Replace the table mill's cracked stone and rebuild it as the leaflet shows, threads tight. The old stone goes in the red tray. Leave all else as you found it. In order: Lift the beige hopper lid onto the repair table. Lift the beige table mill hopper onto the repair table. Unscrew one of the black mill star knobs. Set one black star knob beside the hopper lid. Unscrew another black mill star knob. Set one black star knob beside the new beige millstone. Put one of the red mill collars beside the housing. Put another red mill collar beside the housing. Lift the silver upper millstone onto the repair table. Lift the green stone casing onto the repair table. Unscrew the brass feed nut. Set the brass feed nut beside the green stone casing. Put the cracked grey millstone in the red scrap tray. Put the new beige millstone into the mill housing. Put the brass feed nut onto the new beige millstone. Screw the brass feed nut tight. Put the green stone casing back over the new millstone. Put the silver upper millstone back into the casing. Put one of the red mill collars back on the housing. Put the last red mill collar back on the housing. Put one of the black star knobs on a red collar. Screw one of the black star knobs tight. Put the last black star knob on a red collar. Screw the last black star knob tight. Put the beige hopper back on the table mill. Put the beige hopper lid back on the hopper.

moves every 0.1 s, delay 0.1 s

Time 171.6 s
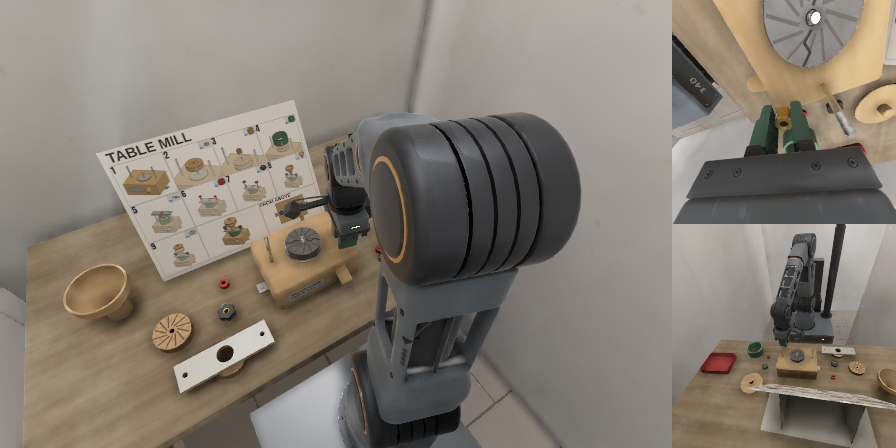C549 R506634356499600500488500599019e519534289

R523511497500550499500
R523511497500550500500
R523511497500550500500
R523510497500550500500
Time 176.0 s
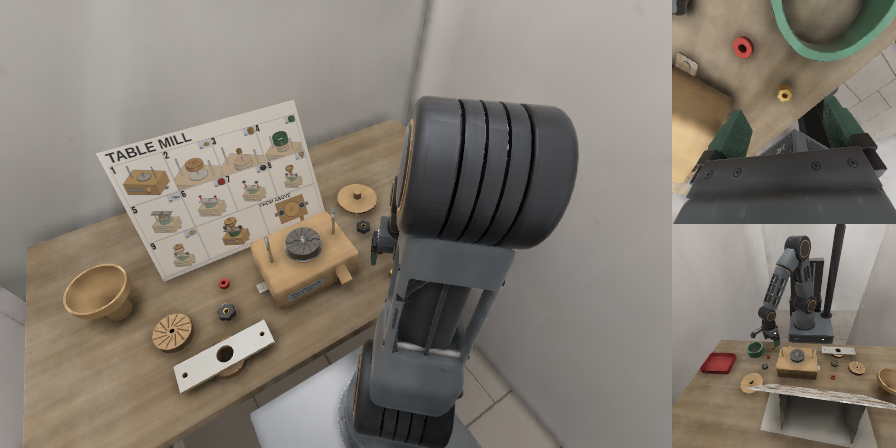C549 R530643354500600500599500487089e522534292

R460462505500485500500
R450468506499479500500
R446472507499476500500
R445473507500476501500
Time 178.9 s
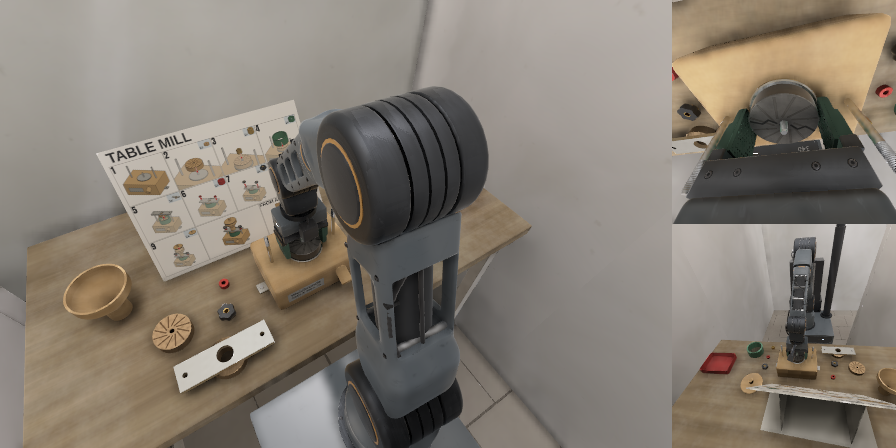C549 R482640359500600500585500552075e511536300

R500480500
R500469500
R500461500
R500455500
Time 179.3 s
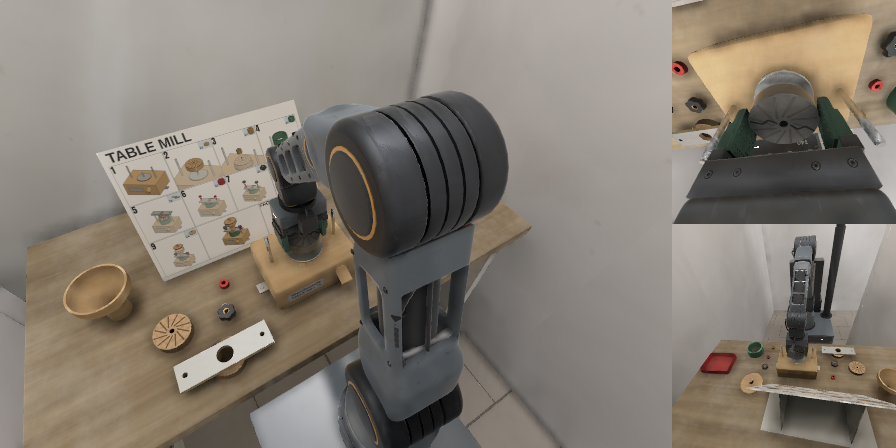C549 R482630359500600500585500552075e515535293

R505455503
R516460511
R530475520
R542497528
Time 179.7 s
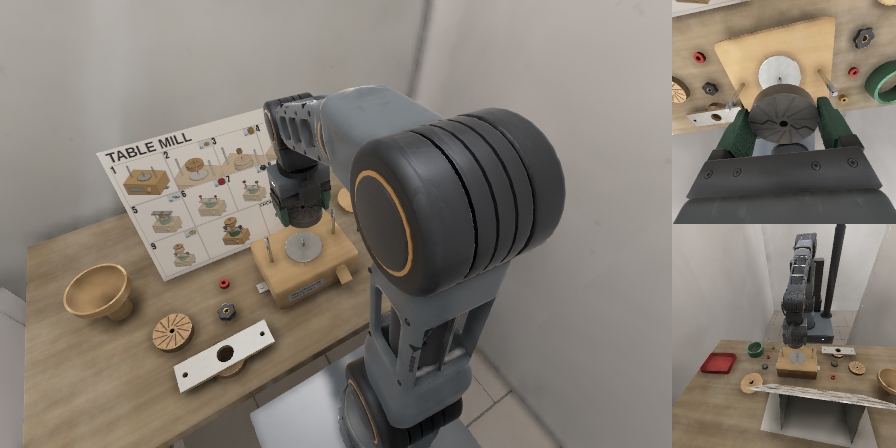C549 R489611364500600500585500552075e518534289

R549513532
R551519534
R551519534501499499500
R551519534
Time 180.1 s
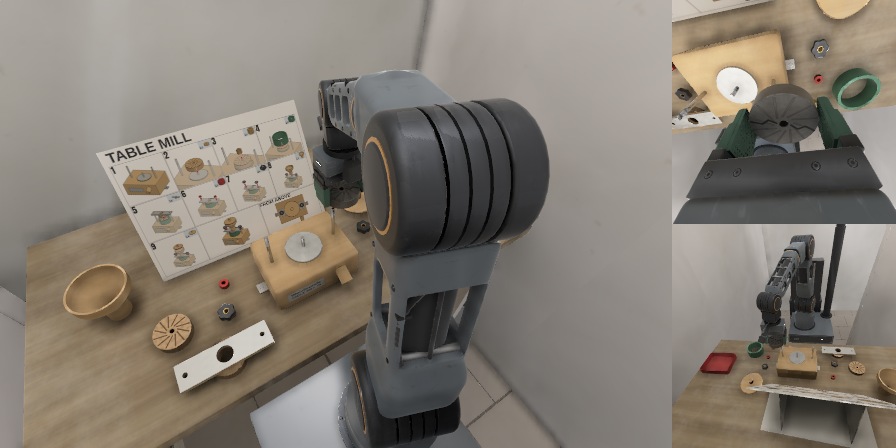C549 R510618378500600500585501553075e519536300

R551519533
R551520533500499500500
R551520534
R552519534
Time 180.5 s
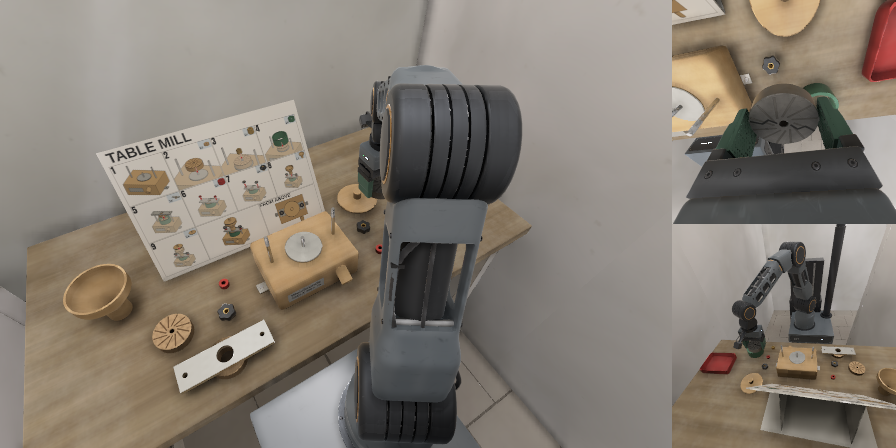C549 R529625391499600499584501554075e525542316

R551519534
R551519533501499499500
R551520534
R551520534
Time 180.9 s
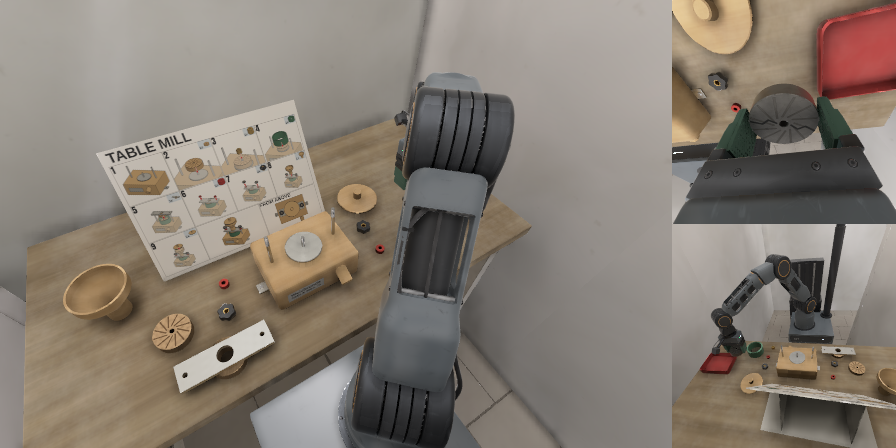C549 R552633406500600499584501554075e535554331

R549520532
R544519529
R534518523
R521518514
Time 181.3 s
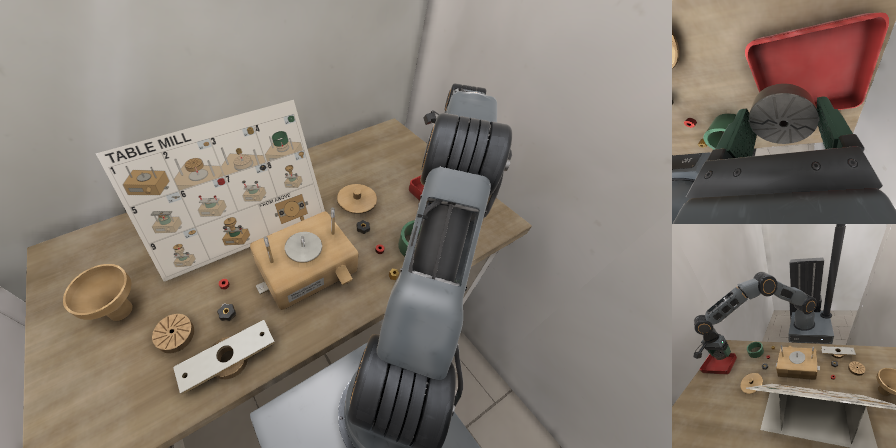C549 R572641419499600500584501554075e545571343

R510515507
hold
R500502501500499500500
hold
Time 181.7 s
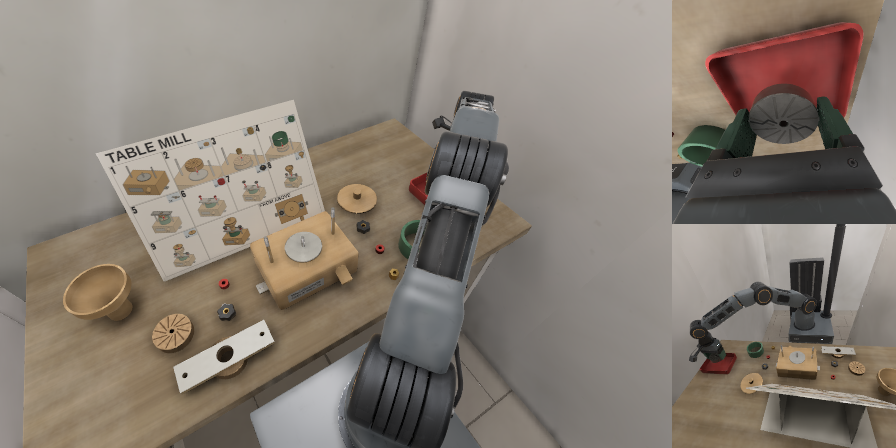C549 R576646422500600500584500554075e546576345

hold
hold
R499511504
R499524508
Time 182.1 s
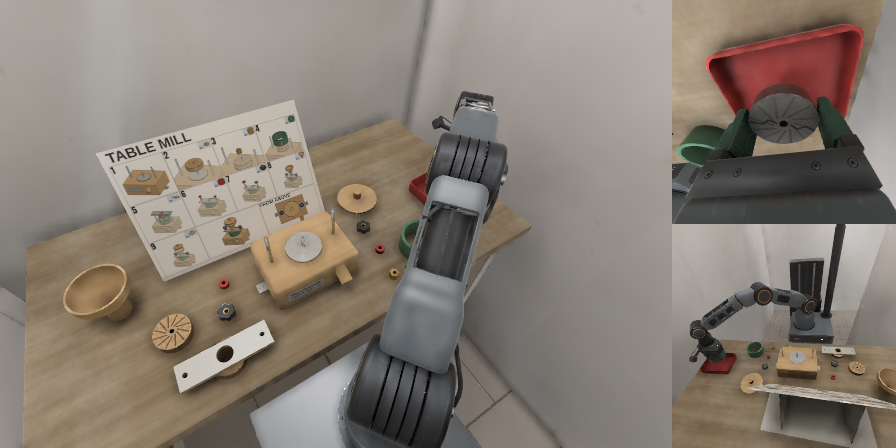C549 R576648423500600500583500555075e546577346

R500529507
R500524503
R500516500
R500510500
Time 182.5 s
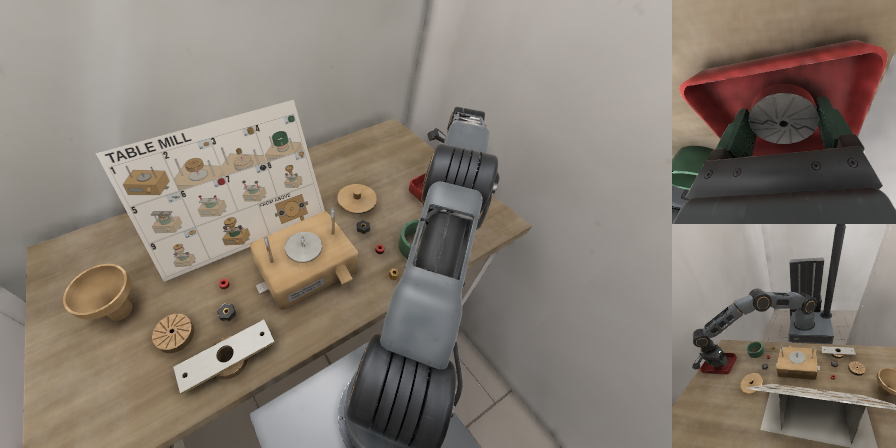C549 R575659425500600500583500555075e547584349

R500505499
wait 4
R500500500
R500501500
hold
R500499500
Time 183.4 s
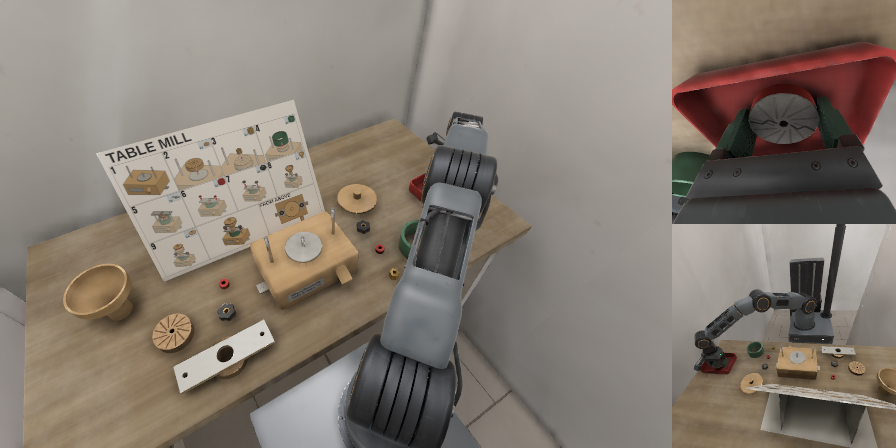C549 R575660425500600500583500555075e547584349

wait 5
R500500500500500500515
hold
hold
hold
R500497500
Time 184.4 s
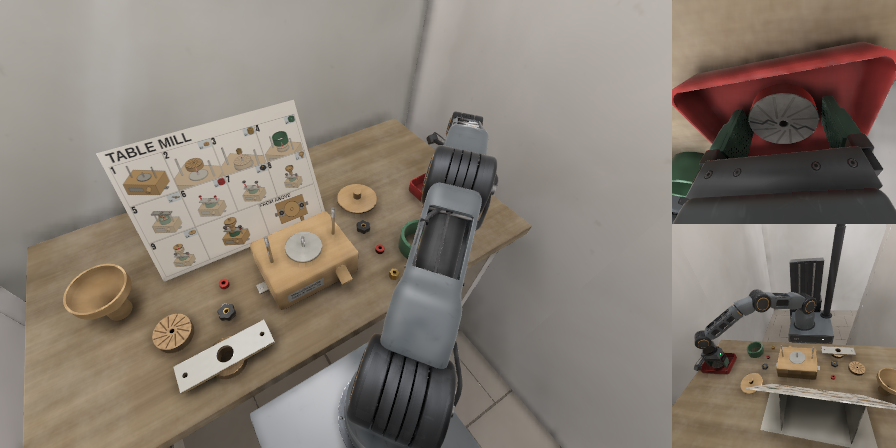C549 R575660425500600500583500555090e547584349

R500488500
R500475500
R500463499
R498455499
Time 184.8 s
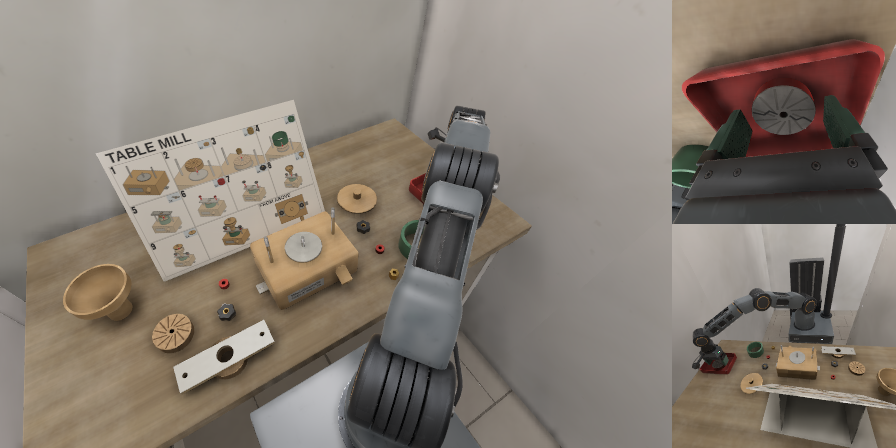C549 R575653425500600500583500555090e547580348

R493453495
R484456489
R469468479
R456479472
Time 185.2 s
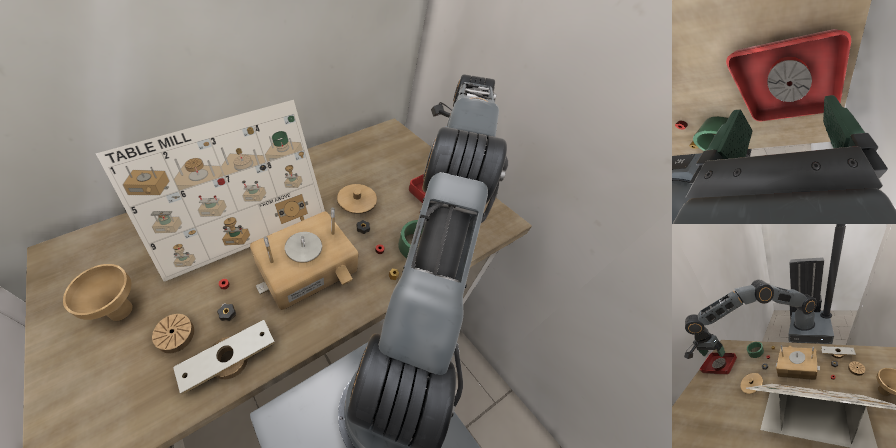C549 R570634421500600500584500555090e541566341

R450486468
R449489466
R448490466
R448490466500501500500
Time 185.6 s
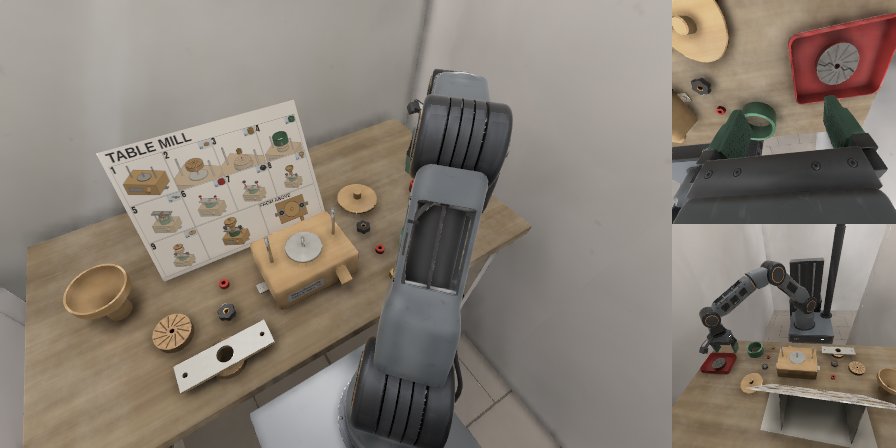C549 R546627405500600500584500555090e530549326

R449490466
R449490466
R448490467499500501500
R448491467
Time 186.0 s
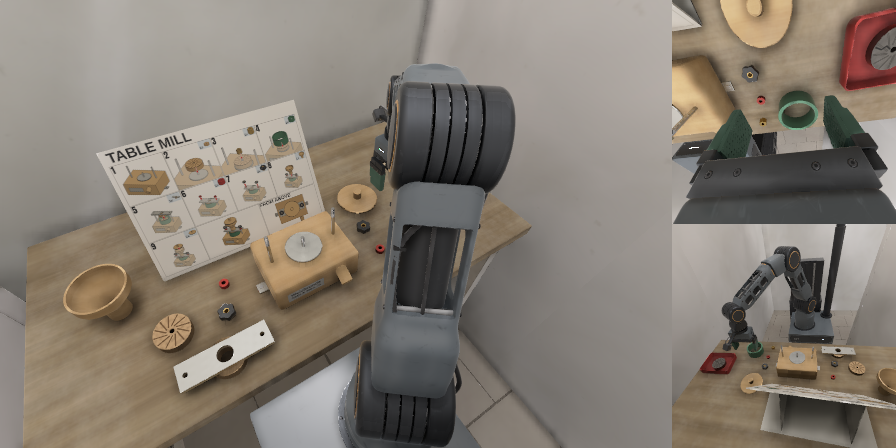C549 R524622390500600501584499554090e522540311

R449490466
R449490466
R448490467499501501500
R448490467
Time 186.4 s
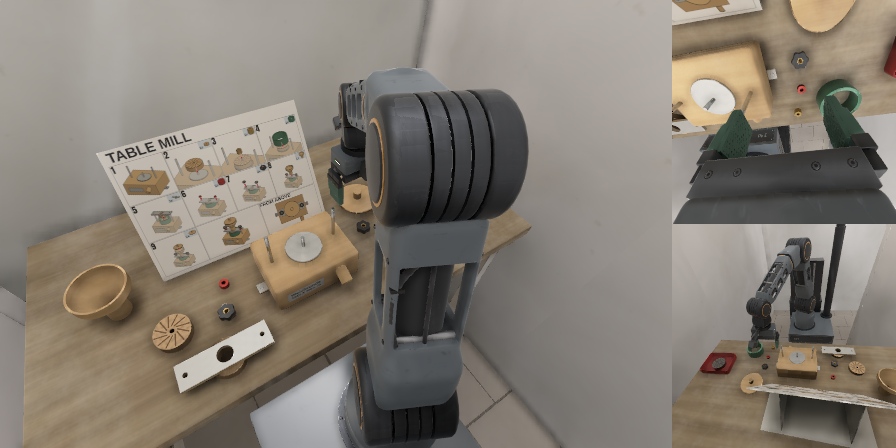C549 R502618374500600500584500554090e517535298

R448490466
R448490466
R448490467
R448490466500501501500
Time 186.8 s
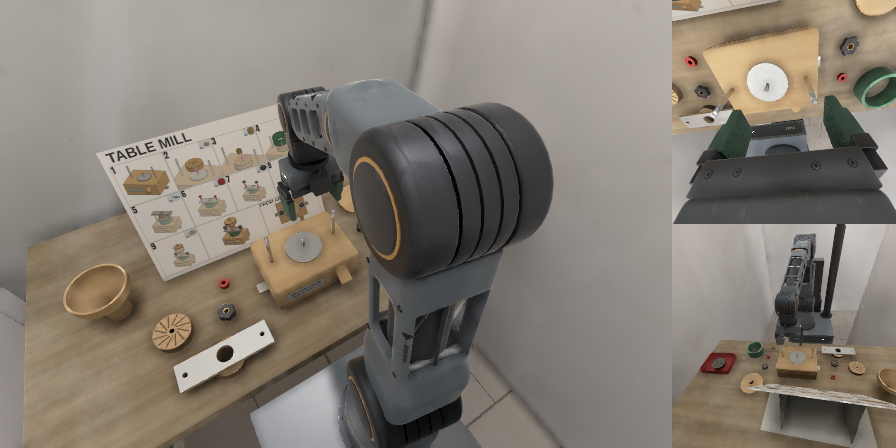C549 R482614361500600500585500553090e516534289

R448490466
R447489466
R447490467
R447490467
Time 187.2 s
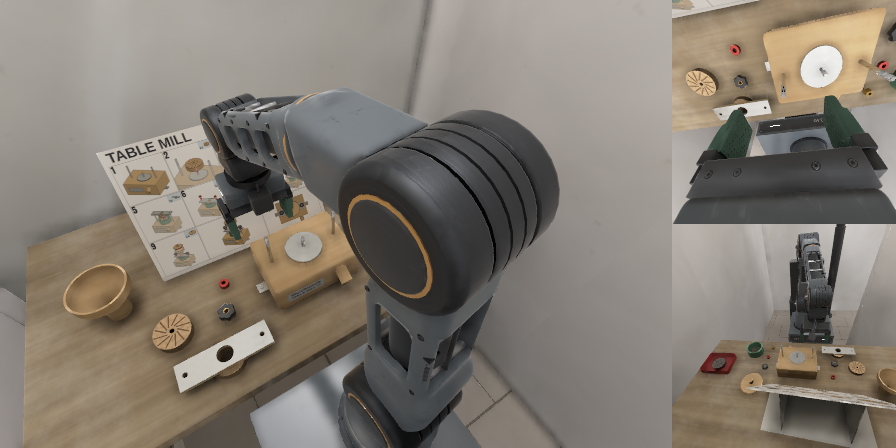C549 R460610346500600501585499553090e515534287

R448490466
R448490466
R447490466499501500500
R447492467
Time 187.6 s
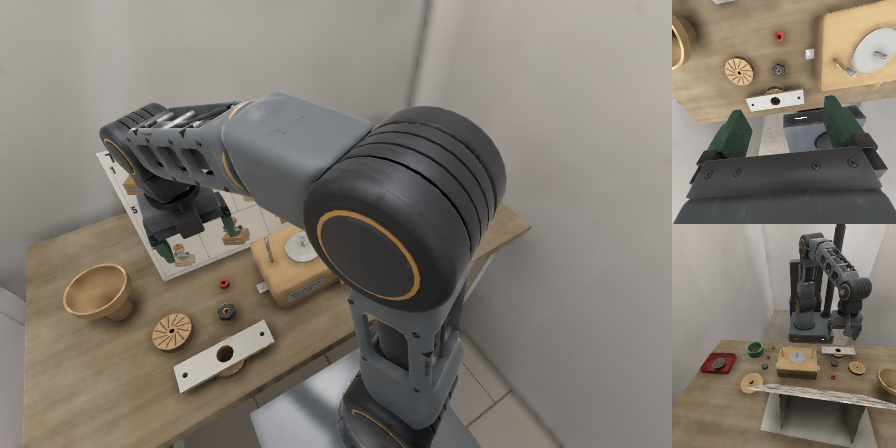C549 R438605331500600501585499552090e507535289

R450499468
R457508472
R472524483
R487536493
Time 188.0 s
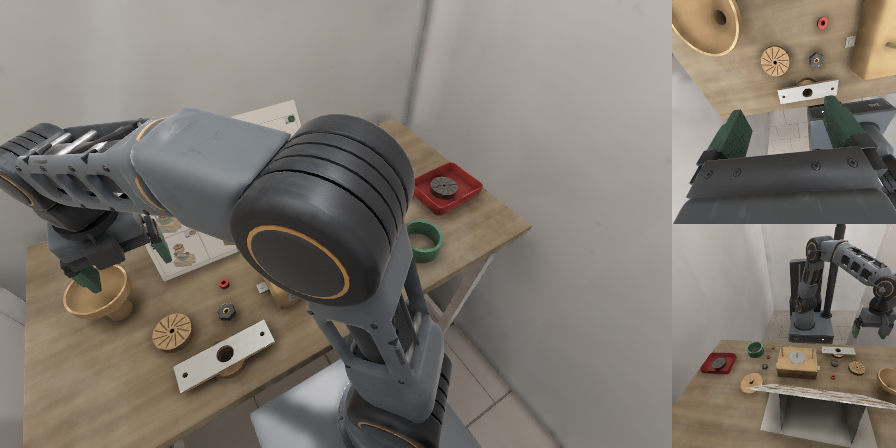C549 R419606318501600500585499552090e495538290

R495541498
R498541499
R499540500500500501500
R500540501
